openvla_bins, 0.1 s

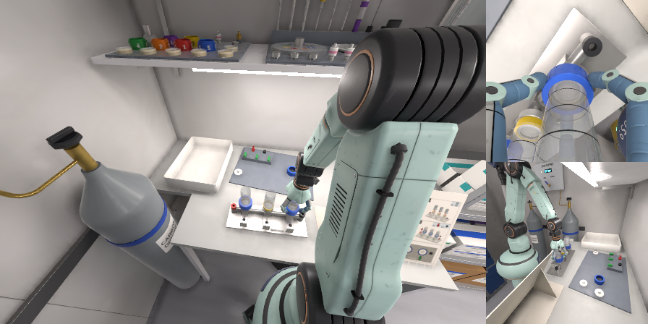R 210 188 689, 0 72 70, 0 70 -72, 53, tips 0 -34 146, 30 18 146, -31 17 146. Base. Camera 724, 0 -72 -69

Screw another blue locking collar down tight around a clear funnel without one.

128 128 128 128 128 128 106 128 127 128 129 129 128 127 129 128 128 128 128
